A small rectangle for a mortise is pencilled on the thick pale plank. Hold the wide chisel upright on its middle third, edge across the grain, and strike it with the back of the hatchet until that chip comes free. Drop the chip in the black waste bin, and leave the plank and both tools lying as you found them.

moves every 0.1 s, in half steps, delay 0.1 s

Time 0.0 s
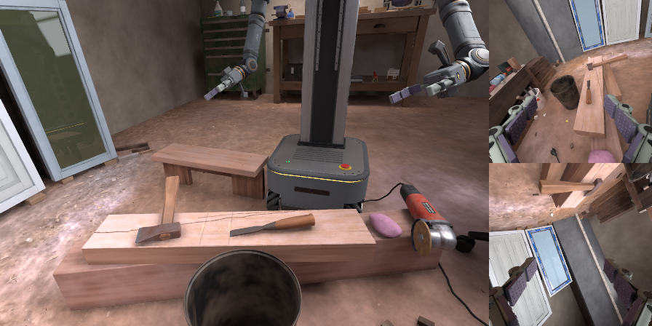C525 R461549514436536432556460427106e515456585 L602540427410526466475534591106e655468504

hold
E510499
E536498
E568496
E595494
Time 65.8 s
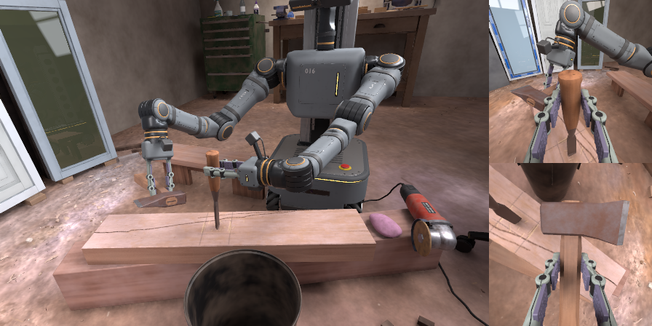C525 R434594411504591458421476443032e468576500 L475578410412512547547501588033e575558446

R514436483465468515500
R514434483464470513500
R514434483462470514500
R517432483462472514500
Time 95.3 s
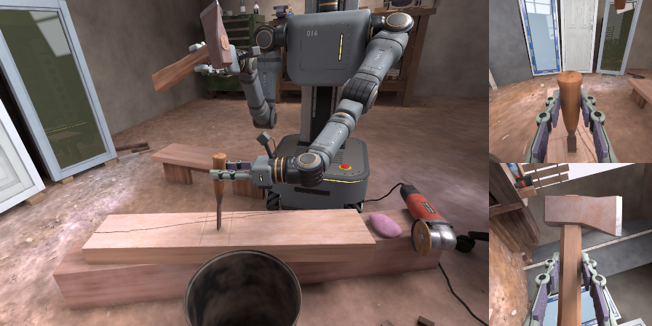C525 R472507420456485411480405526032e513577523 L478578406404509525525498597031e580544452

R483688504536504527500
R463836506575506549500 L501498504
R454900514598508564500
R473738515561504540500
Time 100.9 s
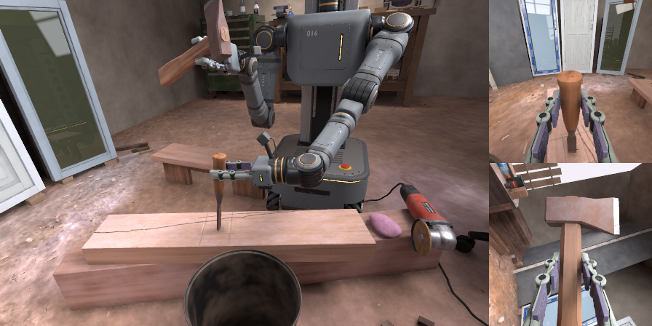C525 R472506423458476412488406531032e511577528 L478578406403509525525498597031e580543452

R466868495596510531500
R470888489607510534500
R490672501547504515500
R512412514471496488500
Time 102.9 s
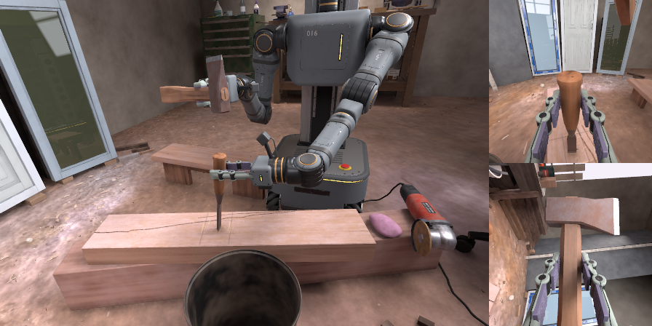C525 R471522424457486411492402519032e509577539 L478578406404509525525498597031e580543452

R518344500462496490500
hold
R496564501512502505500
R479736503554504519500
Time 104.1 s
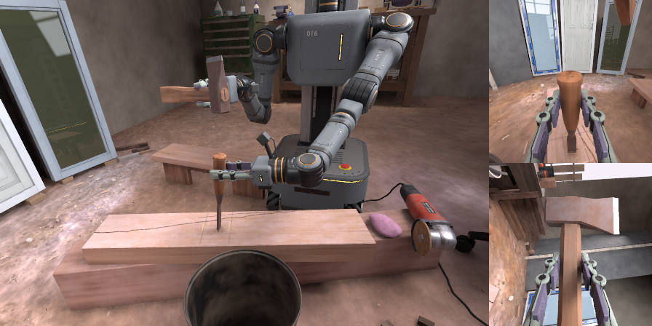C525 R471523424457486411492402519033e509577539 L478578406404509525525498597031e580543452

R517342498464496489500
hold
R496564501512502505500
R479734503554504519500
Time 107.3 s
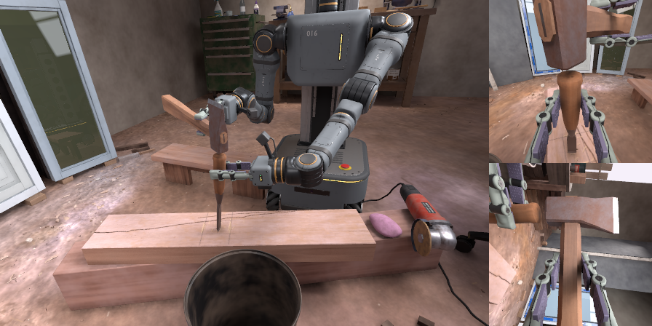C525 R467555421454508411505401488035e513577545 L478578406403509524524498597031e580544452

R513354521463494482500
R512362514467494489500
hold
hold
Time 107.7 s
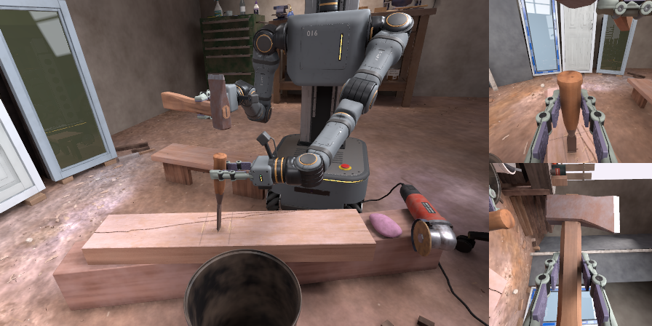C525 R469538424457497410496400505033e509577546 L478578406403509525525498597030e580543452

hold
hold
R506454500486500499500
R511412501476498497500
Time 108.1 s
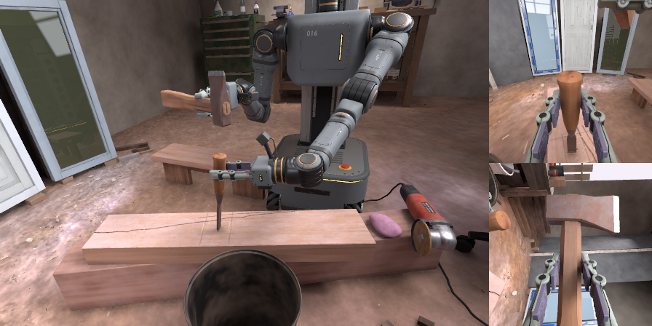C525 R469537424457496410497400506033e509577546 L478578406404509525525498597030e580543452

R517350501460496497500
R521314503453496498500
R521316503453496498500
R515368502466498500500
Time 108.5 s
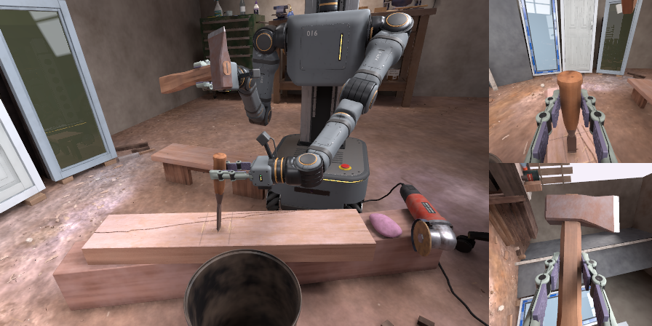C525 R472512424458477412495404528033e510578534 L478578406403509525525498597030e580543452

R497538503505502503500
R477722501552506511500
R462870493598510515500
R464888489611512518500
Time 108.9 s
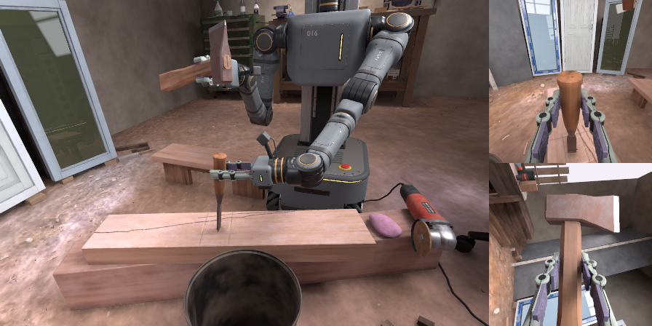C525 R470533423457491410500401510033e510577544 L478578406403509525525498597030e580544452

R486672499549506505500
R513410515469496492500
R524286522445492489500
R529226515435490493500
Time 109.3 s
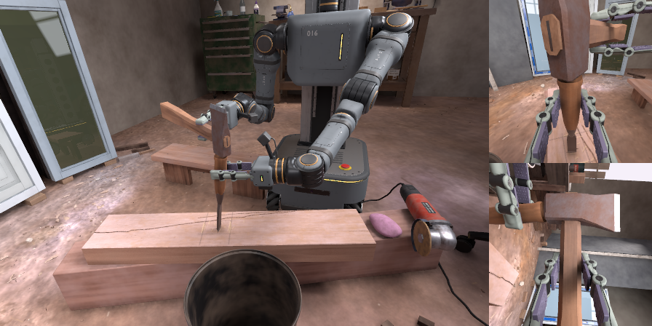C525 R468543423456497410500400503034e511577547 L478578406404509525525498597030e580543452

R528256508444492493500
R523300502452494494500
R518344500462496496500
hold
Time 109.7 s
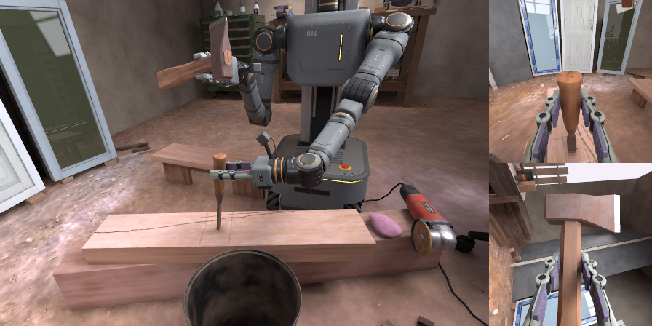C525 R472509424459475413496405530033e510578532 L478578406403509525525498597030e580543452

R496564501513502502500
R477736501555506508500
R461874492600510514500
R461888489612512516500
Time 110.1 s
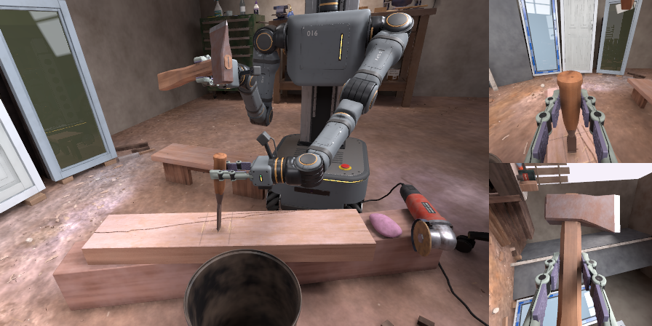C525 R470533423457491410500400510033e510577544 L478578406403509525525498597030e580544452

R484672500551506506500
R513410515471496494500
R524286522440492489500
R529226515431490491500
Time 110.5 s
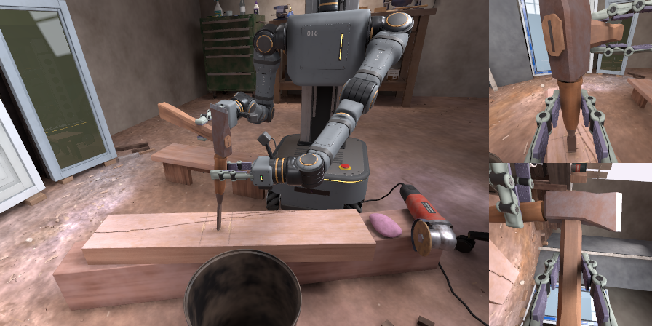C525 R468543423456498410501400502034e511577547 L478578406404509525525498597030e580543452

R529256509440492492500
R524302503452494494500
R520344501462496496500
hold
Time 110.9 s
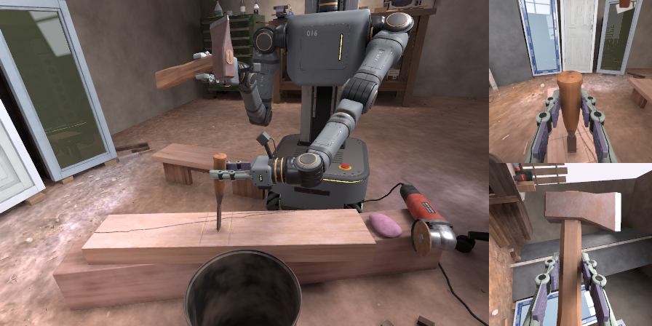C525 R472509424458474413496405530033e511578532 L478578406403509525525498597030e580543452

R496564501514500501500
R476734500555506508500
R461874492600512514500
R461888489612512516500
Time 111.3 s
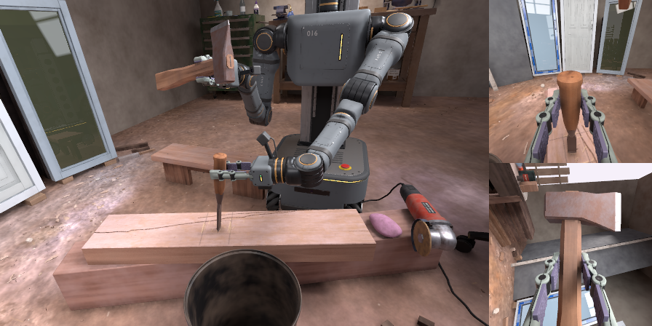C525 R469533423457492410500400509033e510577544 L478578406403509525525499597030e580544452

R486672499551506506500
R513410515471496494500
R524282522441492490500
R529226515431490494500
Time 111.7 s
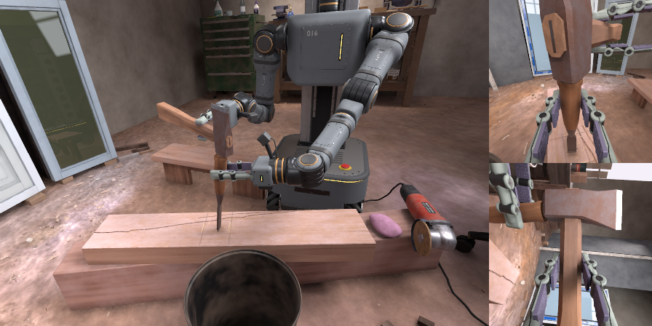C525 R468543423456498410500400502034e511577547 L478578406404509525525498597030e580543452

R529256509440492492500
R524302503452494494500
R520344501462496496500
hold
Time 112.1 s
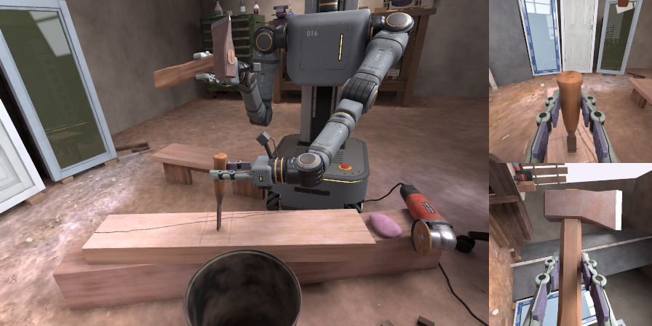C525 R472509424458474413496405530033e511578532 L478578406404509525525498597030e580543452

R494564500513500502500
R476734500555506508500
R461874492600510514500
R461888489612512516500
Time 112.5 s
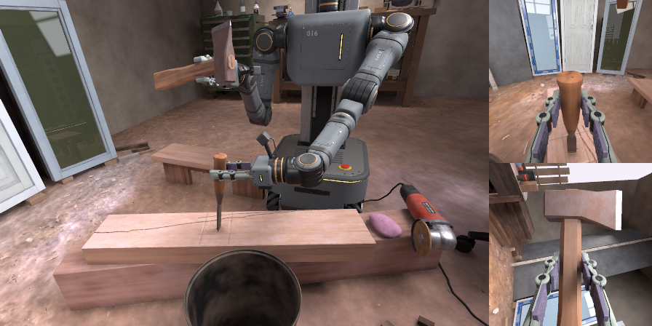C525 R469533423457492410500400509033e509577544 L478578406404509525525498597030e580543452

R484670500549506505500
R513410515469496492500
R524282522443492489500
R529226515432490492500
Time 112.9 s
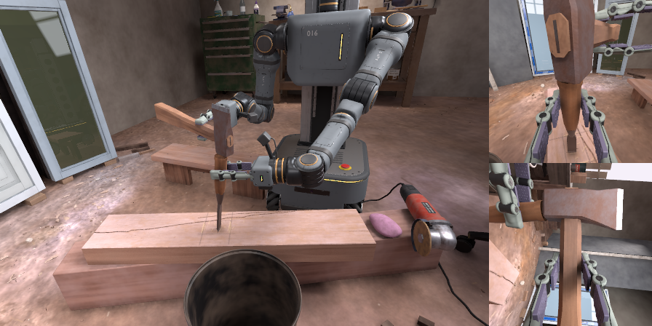C525 R468543423456498410501400502035e510577547 L478578406404509525525498597030e580543452

R529258509441492493500
R524302503452494494500
R520344501462496496500
R513404499
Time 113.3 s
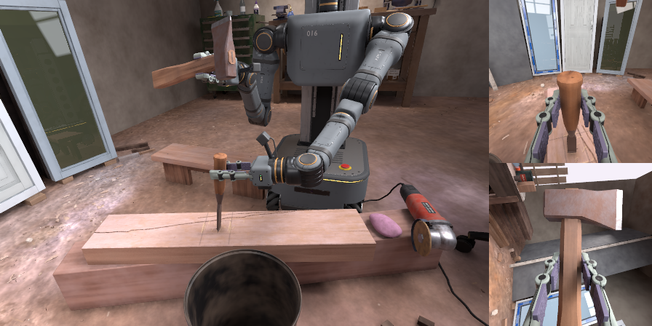C525 R472509424459474413496405530033e510578532 L478578406403509525525498597030e580543452

R494566500513502502500
R476736500555506508500
R461874492600512514500
R462886490612512516500
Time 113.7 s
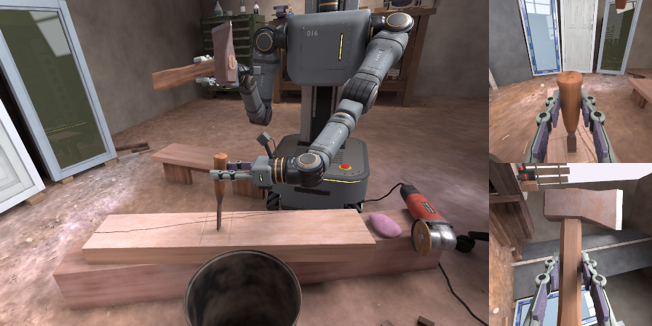C525 R469533423457492410500400509033e509577544 L478578406403509525525498597030e580544452

R486670499549506505500
R513410515469496492500
R524284522440490489500
R529226515430490492500
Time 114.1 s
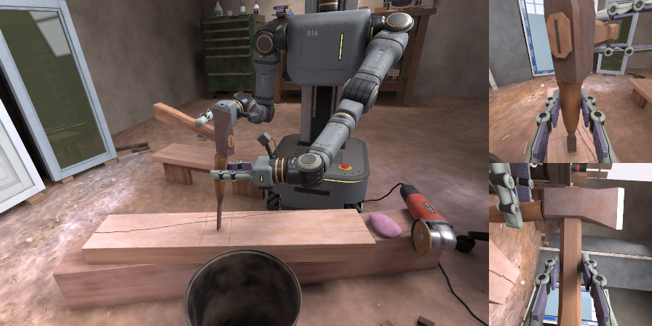C525 R468543423456498410500400502034e510577547 L478578406404509525525498597030e580543452

R529256509440492492500
R524302503452494494500
R520344501462496496500
hold
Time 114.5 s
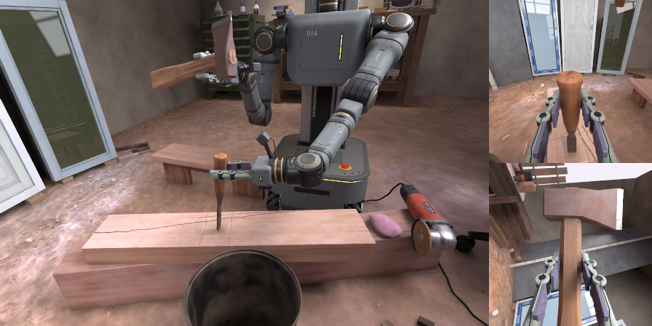C525 R472509424459474413496405530033e510578532 L478578406403509525525498597030e580543452

R494564500514502504500
R476734500556506510500
R461874492600512514500
R461888489611512515500
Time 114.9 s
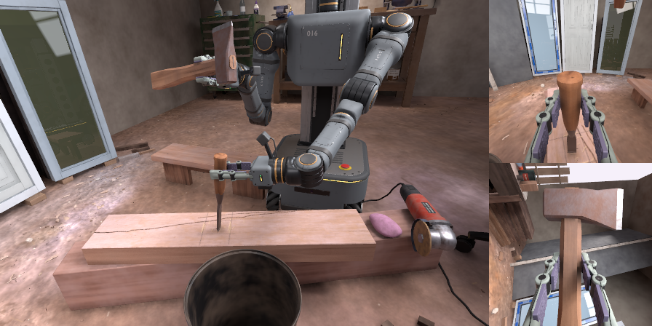C525 R469533423457491410501400509033e509577544 L478578406404509525525498597030e580544452

R486672499549506505500
R513422515472496492500
R516354521464494489500
R513362515
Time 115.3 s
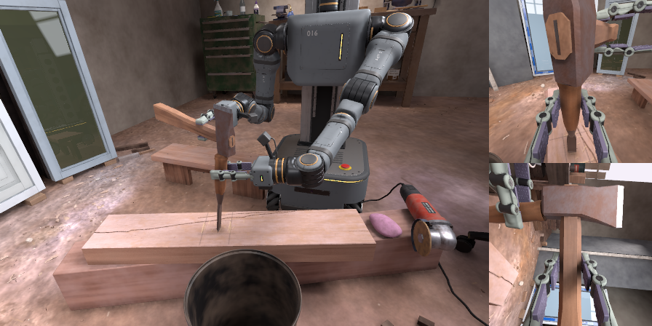C525 R468550423455502411501400497035e513577548 L478578406403509525525498597030e580544452

hold
hold
hold
hold
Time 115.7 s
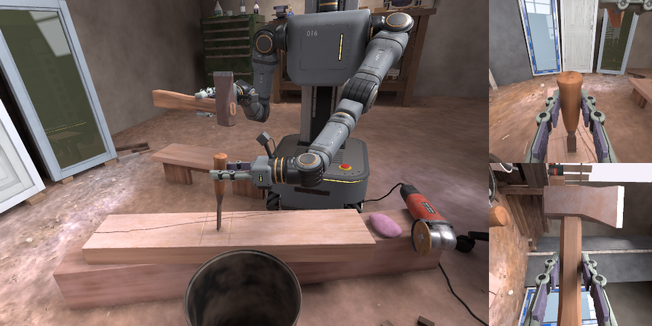C525 R469538425457494410500400506033e508576548 L478578406404509525525498597030e580543452

R506454500488500495500
R506412498477500488500 L504498505
R510350496465500481500
R512314495458500479500
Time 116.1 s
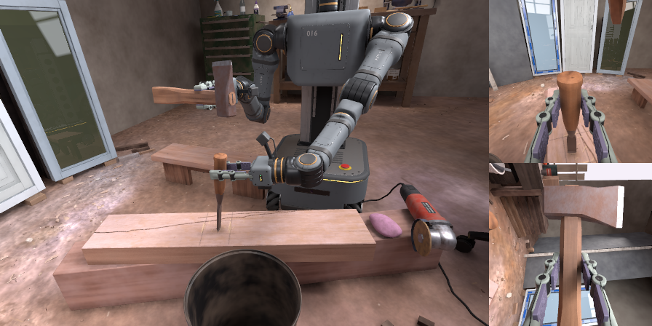C525 R469528424456489411495401514033e508577542 L478578406403509525525499597030e580544452

R510314496459500480500
R509366498468500485500
R493538501507502502500
R476722503548506522500
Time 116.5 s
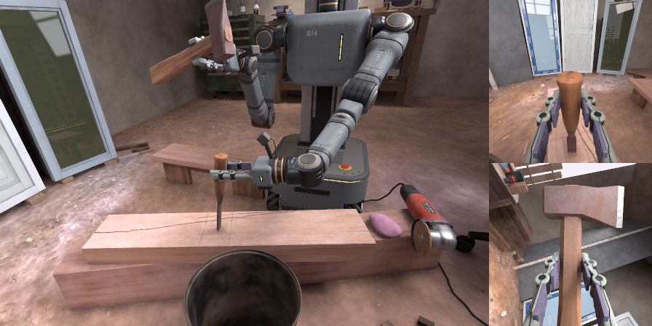C525 R470506423454479414487405530033e512577526 L478578406403509525525499597030e580544452

R464868495591510540500
R468886491602510544500
R490670501546504516500 L503498503
R512412514473496484500
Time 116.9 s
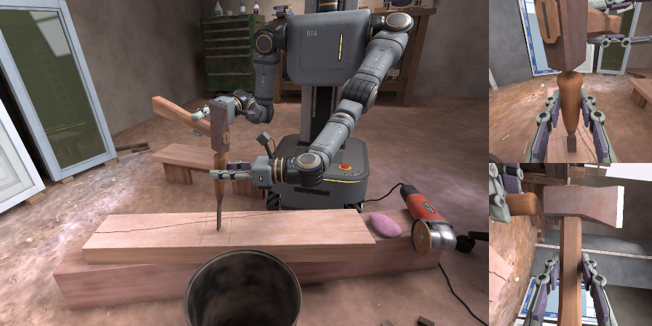C525 R466556422451505413507401490037e515577546 L479578406403509524524499597031e580544452

R520282520447492469500
R525230513438492474500
R527258506446492478500
R521302500456494483500
